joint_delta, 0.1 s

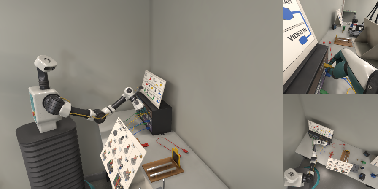R joints 58 1 62 -46 -97 108, 652 -375 185, 51 -20 -84, -37 -93 0, 0, tips 13 38 123, 16 60 126, 6 45 63, -10 43 56, -22 42 51. Torso joints 317. Base. Camera -207 -1427 824, 58 75 -33, 79 -62 -2

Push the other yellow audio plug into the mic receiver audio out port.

R498499504500498497500t500499500i500501500m500499500r500500500l501499500
